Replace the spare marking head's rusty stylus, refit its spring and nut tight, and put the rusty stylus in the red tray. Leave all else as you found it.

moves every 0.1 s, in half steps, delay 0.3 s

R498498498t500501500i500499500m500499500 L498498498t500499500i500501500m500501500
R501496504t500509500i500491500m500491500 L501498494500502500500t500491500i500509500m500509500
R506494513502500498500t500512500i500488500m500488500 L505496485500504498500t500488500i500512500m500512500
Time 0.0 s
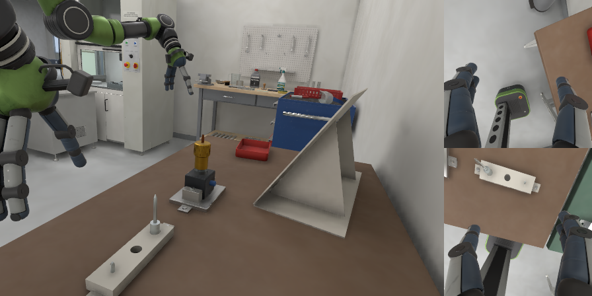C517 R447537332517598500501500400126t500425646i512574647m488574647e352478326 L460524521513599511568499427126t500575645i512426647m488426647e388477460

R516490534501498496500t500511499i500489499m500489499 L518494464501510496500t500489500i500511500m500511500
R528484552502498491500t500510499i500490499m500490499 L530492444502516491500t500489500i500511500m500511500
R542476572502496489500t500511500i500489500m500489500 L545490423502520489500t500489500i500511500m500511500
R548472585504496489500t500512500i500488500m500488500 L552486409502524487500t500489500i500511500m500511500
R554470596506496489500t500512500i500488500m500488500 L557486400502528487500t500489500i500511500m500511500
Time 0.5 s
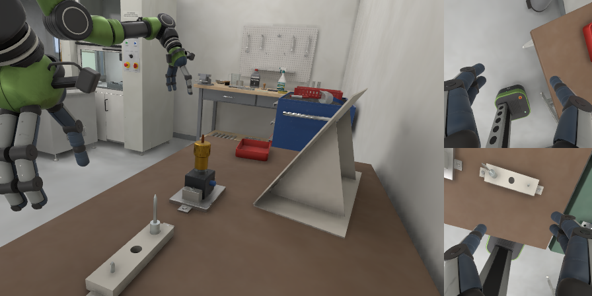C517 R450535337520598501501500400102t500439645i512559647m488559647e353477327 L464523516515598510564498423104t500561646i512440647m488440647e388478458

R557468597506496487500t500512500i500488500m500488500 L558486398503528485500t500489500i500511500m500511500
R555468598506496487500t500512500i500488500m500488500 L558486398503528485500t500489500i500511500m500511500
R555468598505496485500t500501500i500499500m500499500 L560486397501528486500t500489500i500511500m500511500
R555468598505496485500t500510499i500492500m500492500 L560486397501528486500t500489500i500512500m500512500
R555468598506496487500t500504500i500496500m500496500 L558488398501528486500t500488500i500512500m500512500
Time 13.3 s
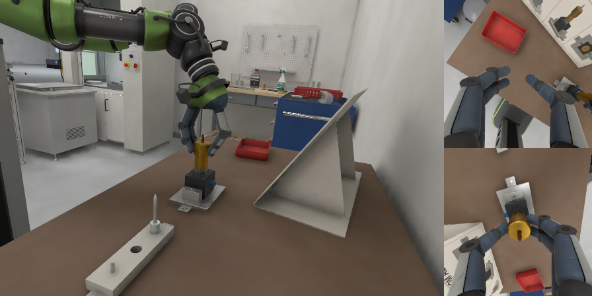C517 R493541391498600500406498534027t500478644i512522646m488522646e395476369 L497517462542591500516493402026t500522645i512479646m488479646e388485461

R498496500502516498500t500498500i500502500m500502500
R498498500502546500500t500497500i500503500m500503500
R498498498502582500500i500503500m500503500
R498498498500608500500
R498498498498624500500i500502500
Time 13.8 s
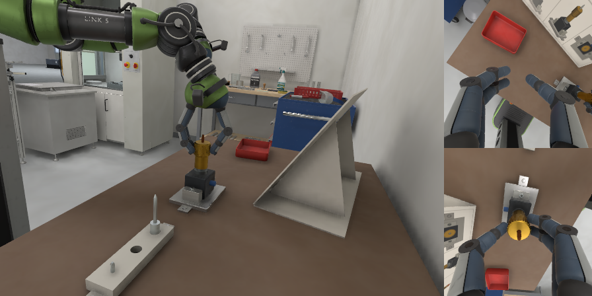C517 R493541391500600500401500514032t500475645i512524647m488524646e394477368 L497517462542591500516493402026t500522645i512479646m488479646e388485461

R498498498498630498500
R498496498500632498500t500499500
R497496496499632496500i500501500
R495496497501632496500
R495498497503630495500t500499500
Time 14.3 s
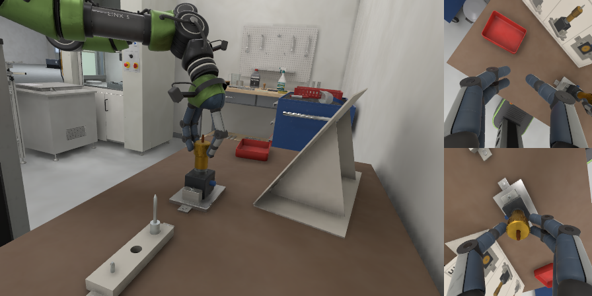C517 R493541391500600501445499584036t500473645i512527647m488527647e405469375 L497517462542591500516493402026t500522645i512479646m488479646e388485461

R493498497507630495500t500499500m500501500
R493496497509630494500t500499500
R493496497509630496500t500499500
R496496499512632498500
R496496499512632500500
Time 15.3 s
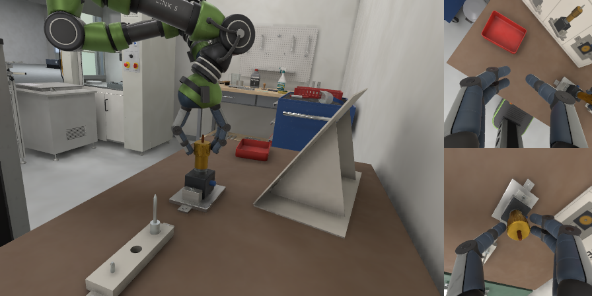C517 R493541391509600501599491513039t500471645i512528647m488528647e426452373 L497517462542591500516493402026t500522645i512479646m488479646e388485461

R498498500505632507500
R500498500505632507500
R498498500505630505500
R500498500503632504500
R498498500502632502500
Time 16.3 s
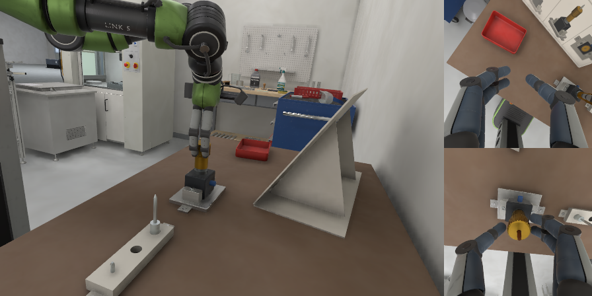C517 R493541392499600499469499405039t500471645i512528647m488528647e402474363 L497517462542591500516493402026t500522645i512479646m488479646e388485461

R500498500499550496500t500504500i500495500m500495500
Rt500504500i500499500m500495500
R498498500500506498500t500504499i500495499m500496499
Rt500512495i500488496m500489496
Rt500515494i500485495m500487495
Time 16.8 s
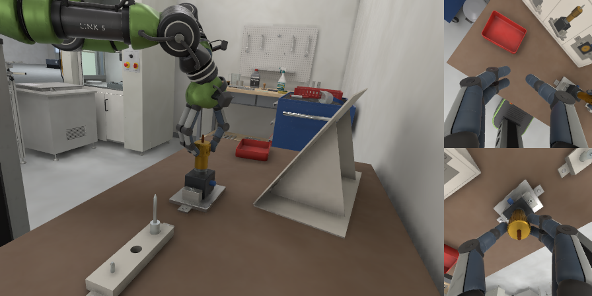C517 R493541392499600500417500444031t500476645i512524647m488524647e395477364 L497517462542591500516493402026t500522645i512479646m488479646e388485461

R498498500500496500500t500514495i500487496m500488496
R498498500500478500500t500511497i500488497m500489497
R498498498500454500500
R498498498500420500500t500512496i500488496
R498498500500392500500t500511497i500490497m500491498
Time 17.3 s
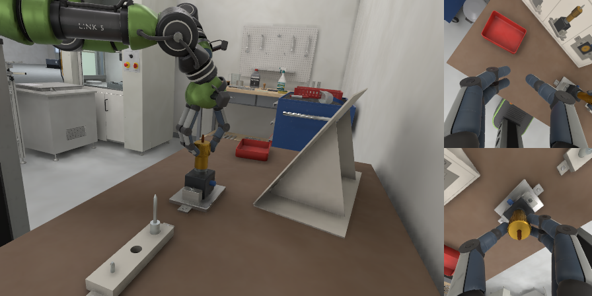C517 R493541392500600500417500445027t500478644i512523647m488522646e394477364 L497517462542591500516493402026t500522645i512479646m488479646e388485461

R498498500500374500500t500512496i500489497m500491497
R498498500502368500500t500513495i500488496m500489496
R496498499502368498500
R496498499502368498500
R496498499501368496500t500513496
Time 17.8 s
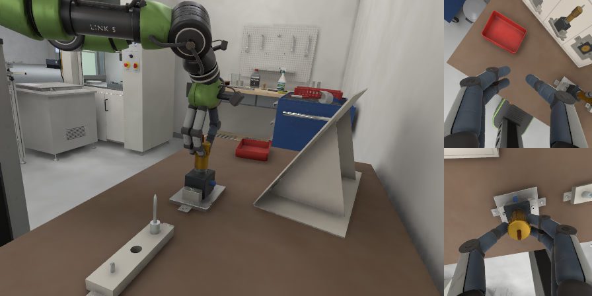C517 R493541392500600498473499404027t500477645i512522647m488522646e405472363 L497517462542591500516493402026t500522645i512479646m488479646e388485461

R496496499499368494500
R496496499497368492500
R495498497495368493500
R495498497493368493500
R495496497491368494500
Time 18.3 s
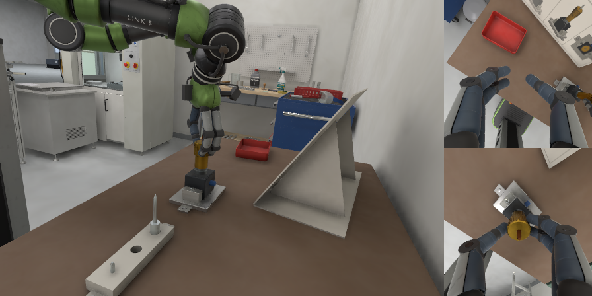C517 R493541392505600501567497426027t500477644i512522646m488522646e421460366 L497517462542591500516493402026t500522645i512479646m488479646e388485461

R497496496491368494500
R498498498489368494500
R500498498487368496500
R500496498486368499500
R500496498486368501500
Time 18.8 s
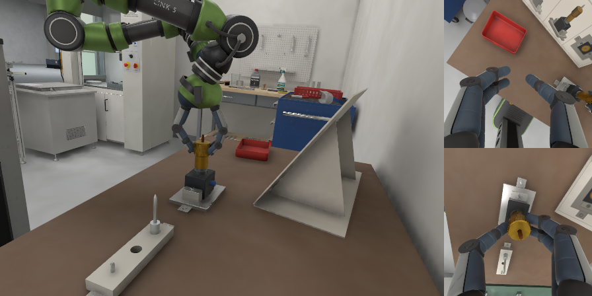C517 R492541391508600504598491517027t500477644i512522646m488522646e426452374 L497517462542591500516493402026t500522645i512479646m488479646e388485461

R502498500488368502500
R502498500491368504500
R502498500492368503500
R500498500492368503500
R500498500494368501500
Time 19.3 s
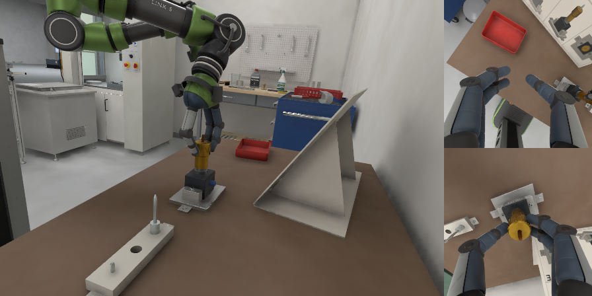C517 R493541391504600503538496592027t500477644i512521646m488521646e418459378 L497517462542591500516493402026t500522645i512479646m488479646e388485461

R500498500496368499500
R500498500500368498500i500490497m500491497
R500498500501368496500
R500498500501370496500
R500496500501390496500
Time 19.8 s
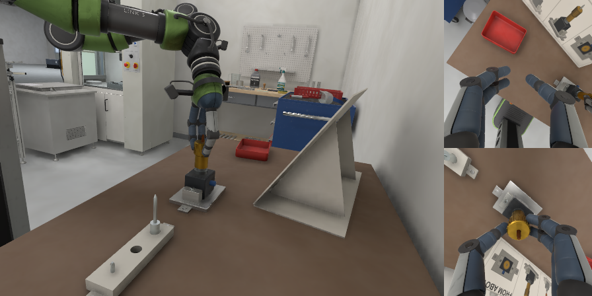C517 R493541391498600500442499582027t500477644i512521646m488521646e403471374 L497517462542591500516493402026t500522645i512479646m488479646e388485461

R500496500501416496500t500510497i500492498m500493498
R500498500501450496500t500503499i500497499m500498499
R500498500502480498500t500499500i500501500m500501500
R498498498500516498500t500498500i500502500m500502500
R498498498500548500500t500496500i500502500m500502500
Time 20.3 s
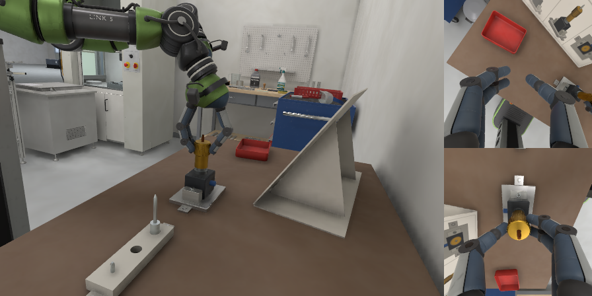C517 R493541391499600500401499512028t500477644i512522646m488522646e394477368 L497517462542591500516493402026t500522645i512479646m488479646e388485461

R498498498500582500500i500502500m500502500
R498498498500608500500
R498498498500624498500i500502500m500502500
R498498498498630498500t500499501i500502500m500502500
R498498498500632498500i500502500
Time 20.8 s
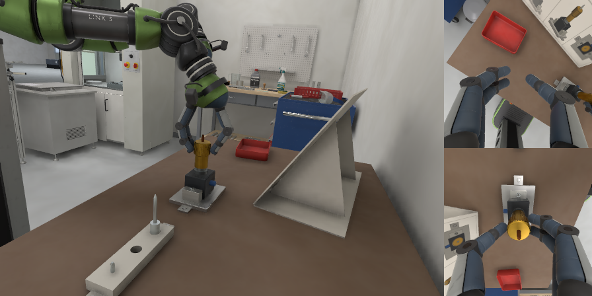C517 R493541391499600501408499539035t500473645i512525647m488525646e397475370 L497517462542591500516493402026t500522645i512479646m488479646e388485461

R497496496500632498500
R495496497502632498500t500499500m500501500
R495496497503630495500
R493496497505630495500
R493498497507630495500
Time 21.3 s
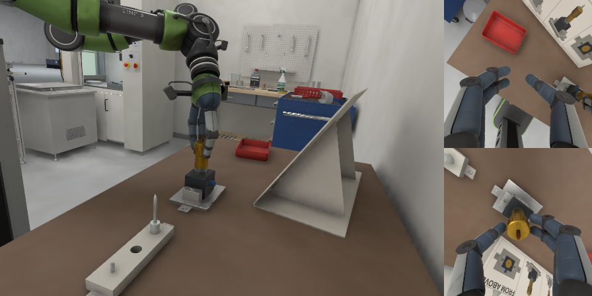C517 R493541391502600501483499599038t500472645i512528647m488527646e412464378 L497517462542591500516493402026t500522645i512479646m488479646e388485461

R493496497509632496500
R493498497512632498500
R494496499512630500500
R496496499513630502500
R496496499513630504500
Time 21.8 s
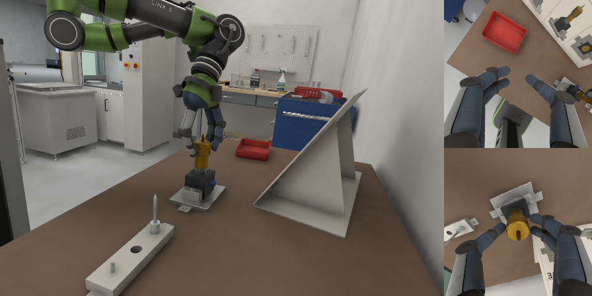C517 R493541391508600502574493567040t500471645i512528647m488528646e424453377 L497517462542591500516493402026t500522645i512479646m488479646e388485461

R498498498511632506500
R498498500510632508500
R498498502508632511500
R498498500508630509500
R500498500505630507500
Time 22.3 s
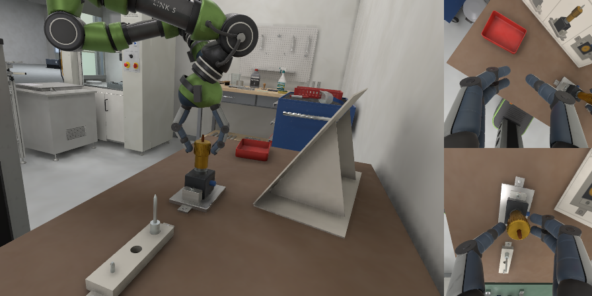C517 R493541391508600501596493473040t500471645i512528647m488528646e425455369 L497517462542591500516493402026t500522645i512479646m488479646e388485461

R498498500503632506500
R498498500503632504500
R498500500502632502500
R500500500502632500500
R500498500502632498500
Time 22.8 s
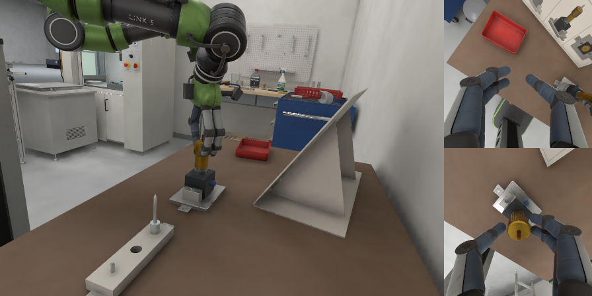C517 R493541392501600499529499404040t500471645i512528647m488528646e412467364 L497517462542591500516493402026t500522645i512479646m488479646e388485461

R500498498501628496500t500504500i500496500m500497500
R500498498501608496500t500505500i500495500m500496500
R500498500499582496500i500495500m500496500
R500498500499550496500t500505500i500495500m500496500
Rt500505500i500495500m500496500
